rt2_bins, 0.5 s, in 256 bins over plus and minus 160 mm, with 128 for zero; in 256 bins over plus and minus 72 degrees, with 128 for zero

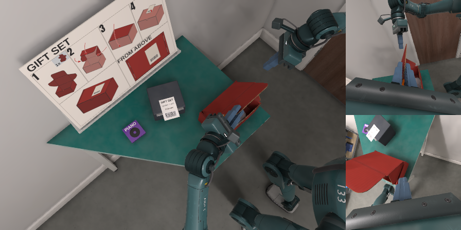R 454 -193 215, 27 33 -90, 43 -88 -20, 0. L 439 11 251, 4 -97 -26, -83 12 -55, 8. Base. Camera 398 347 1045, 21 -25 -94, -78 -63 -1

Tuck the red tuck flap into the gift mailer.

0 128 128 128 128 128 128 252 112 129 111 121 79 129 252 128 128 128
